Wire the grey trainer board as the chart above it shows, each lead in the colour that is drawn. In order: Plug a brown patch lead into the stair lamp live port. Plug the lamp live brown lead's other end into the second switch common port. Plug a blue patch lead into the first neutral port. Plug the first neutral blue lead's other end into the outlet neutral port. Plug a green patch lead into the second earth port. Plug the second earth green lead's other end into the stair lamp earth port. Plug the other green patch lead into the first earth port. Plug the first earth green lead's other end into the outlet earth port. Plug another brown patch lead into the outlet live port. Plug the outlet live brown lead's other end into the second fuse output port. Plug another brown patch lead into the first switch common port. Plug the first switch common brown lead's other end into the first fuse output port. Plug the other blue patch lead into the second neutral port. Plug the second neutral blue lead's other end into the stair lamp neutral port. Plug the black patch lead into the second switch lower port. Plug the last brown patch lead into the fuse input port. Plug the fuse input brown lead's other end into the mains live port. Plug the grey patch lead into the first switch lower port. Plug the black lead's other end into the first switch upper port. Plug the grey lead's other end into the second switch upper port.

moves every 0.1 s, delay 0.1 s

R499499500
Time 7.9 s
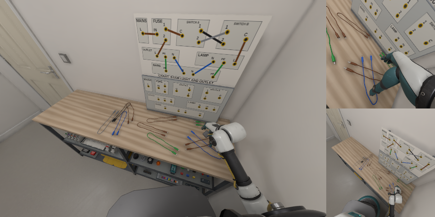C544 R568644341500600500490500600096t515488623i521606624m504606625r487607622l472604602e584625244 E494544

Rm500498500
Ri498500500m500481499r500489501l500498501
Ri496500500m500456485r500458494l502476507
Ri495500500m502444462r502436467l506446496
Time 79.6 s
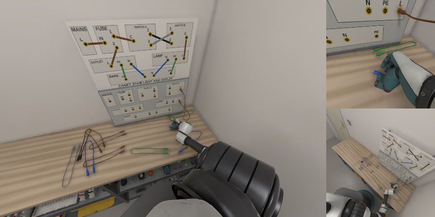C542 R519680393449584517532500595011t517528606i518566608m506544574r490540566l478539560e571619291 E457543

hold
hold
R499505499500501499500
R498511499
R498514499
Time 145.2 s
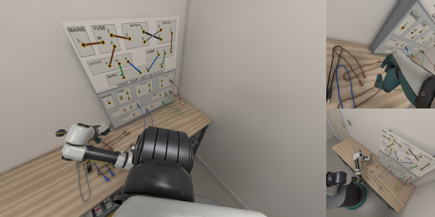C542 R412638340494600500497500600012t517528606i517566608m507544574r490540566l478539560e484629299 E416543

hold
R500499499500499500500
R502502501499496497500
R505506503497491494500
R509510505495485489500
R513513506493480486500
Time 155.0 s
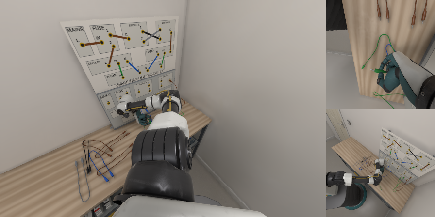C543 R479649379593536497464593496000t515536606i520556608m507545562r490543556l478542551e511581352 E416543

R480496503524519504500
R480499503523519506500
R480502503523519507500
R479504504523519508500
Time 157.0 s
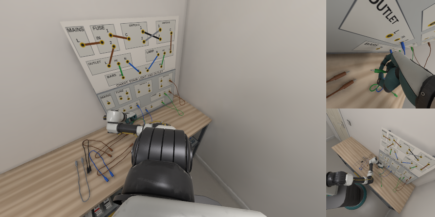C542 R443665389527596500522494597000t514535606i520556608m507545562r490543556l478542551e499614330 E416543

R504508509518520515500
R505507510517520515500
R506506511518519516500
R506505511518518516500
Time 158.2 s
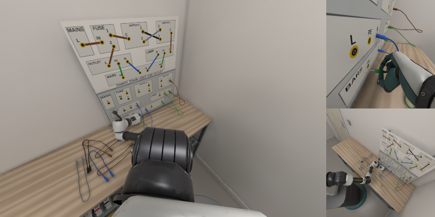C542 R445671404491584553579474555000t514535606i520556608m507545562r490543556l478542551e495620322 E416543

hold
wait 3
R500499499502502501500
R500499500505507503500
R500499500508511505500
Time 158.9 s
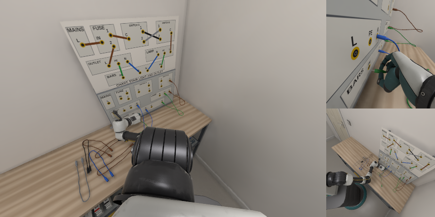C542 R445671405490583555580474554000t514535606i520556608m507545562r490543556l478542551e495620322 E416543

R499499500509513506500
R499499500508511505500
R498499501505506503500
R498498502
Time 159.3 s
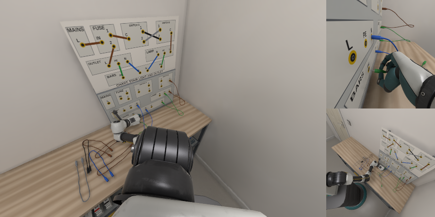C542 R445671406494577564589475539000t514535606i520556608m507545562r490543556l478542551e488620320 E416543

R498498503
R497497503
R497495502
R497494501
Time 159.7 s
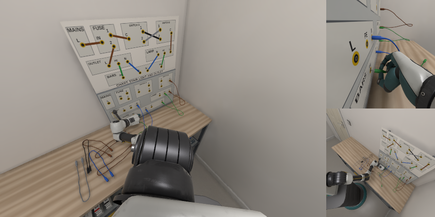C542 R444671407494575565590475537000t514535606i520556608m507545562r490543556l478542551e485620320 E416543

R497495502
R497496502t505511494i501490494
Rt506513493i501488493
Rt506515492i501486491
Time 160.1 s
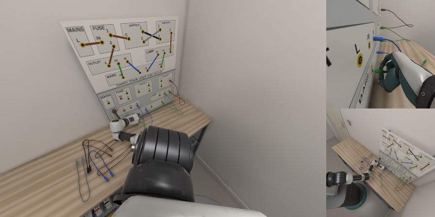C542 R443670408494576565590475537000t513536606i521556608m507545562r490543556l478542551e484619320 E416543

Rt506516491i500485490
Rt506518489i503483488
Rt506519488i504482487
hold
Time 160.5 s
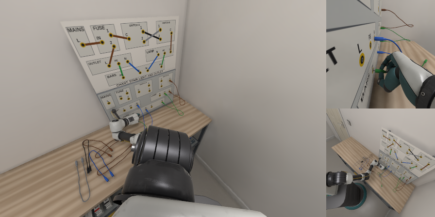C542 R443670408494576565589475537000t514536606i519556608m507545562r490543556l478542551e483619320 E416543

R500497501t507523485i505479484
R499498502t507524484i505478482
R497498503
R497498503i505477482
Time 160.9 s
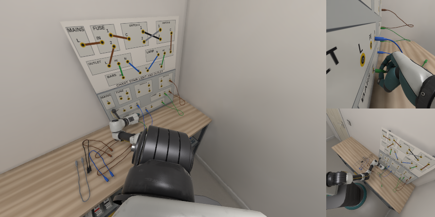C542 R442670408494576565589475537000t514536606i519556608m507545562r490543556l478542551e483619320 E416543

R496498503t507524484
R496498504
R495498505
R495498505
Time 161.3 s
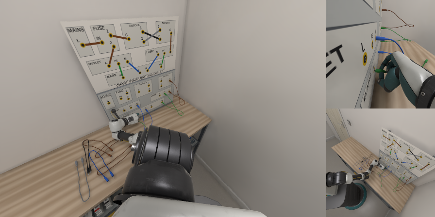C542 R441670409494576565589475537000t513537605i519556609m507545562r490543556l478542551e480618321 E416543

R494497506
R494497507
hold
R495498505
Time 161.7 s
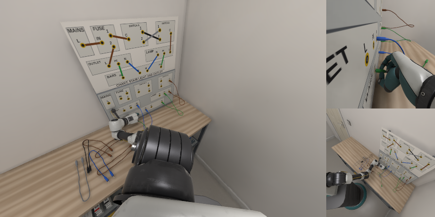C542 R440670411494575565589475537000t513537605i519556609m507545562r490543556l478542551e478618321 E416543

hold
hold
R498498501t508523485
R500498499t507517491i504483488m500499503r500500502l500499501
Rt506503498i501497495m500498507r500498506l500499503
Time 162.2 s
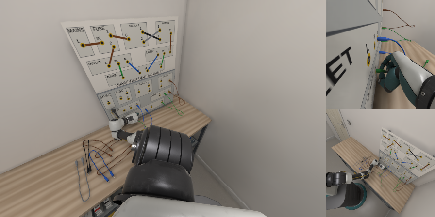C542 R440670411494575565589475537000t513537605i519556609m507545562r490543556l478542551e478618321 E416543

R500498498t505493501i499508499m499500508r500498505l501497506
R500493494498500499500t505491502i499510500m499501506r500498508l501498507
R502488489495499498500t503490502i498510500m500500506r500499506
R508483484489497493500t500495501i499504500m500499504r500500506
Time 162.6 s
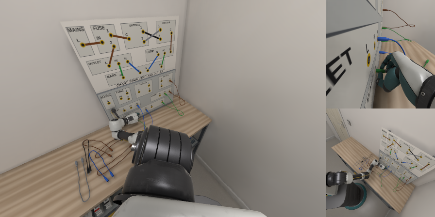C542 R441669410494576565589475537006t517532606i518562607m506544570r490540562l479539556e481618320 E416543

R516482482485495488500t500499500r500500502l500500501
R523484484481492483500i500498500m500500501
R527488488479491480500r500500499
R527491492478490478500
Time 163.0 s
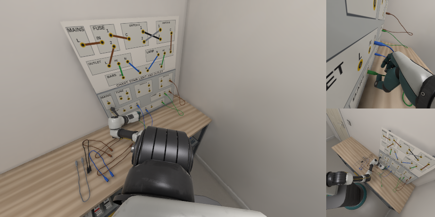C542 R446664403501586551583471547012t518528607i517566607m506543574r490540567l478539559e491618324 E416543

R526492492478489478500
R526491492478489479500
R526490491478488480500
R525490492478488480500
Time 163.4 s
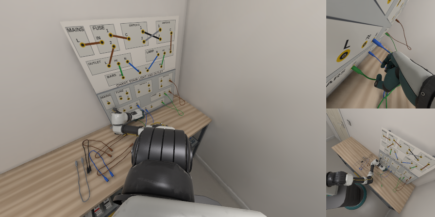C542 R457662399522594526566466567011t518528607i517565607m506543574r490540567l478539559e500614330 E416543

R523492491478488480500i500500501
R521493491477487481500
R520494491476487482500
R519494493476486484500
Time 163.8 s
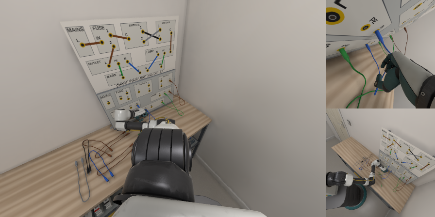C542 R466659396543590504545474585011t518528607i518565608m506543574r490540567l478539559e506609335 E416543

R519496493476486485500
R518497494476485486500
R517499494475485487500
R516500496475485488500i500500499
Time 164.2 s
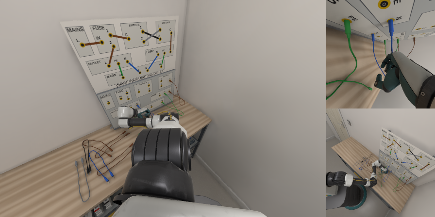C542 R475658393562578488524496597011t518528607i518565608m506543574r490540567l478539559e511603340 E416543

R516502497475485489500
R516505499474485491500
R516506500473484493500
R516508500473484495500
